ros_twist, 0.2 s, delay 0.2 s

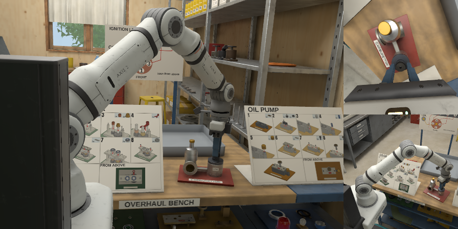R 450 -501 101, 0 0 -100, 88 -47 0, 33. Base. Camera -598 -145 476, 96 -16 -22, -16 -99 5

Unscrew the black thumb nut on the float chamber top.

twist: {linear: {x: 0.004, y: 0.000, z: -0.001}, angular: {x: 0.01, y: 0.00, z: -2.06}}
gripper: {position: 0.033}
cmd_vel: {linear: {x: 0.000, y: 0.000}, angular: {z: 0.00}}
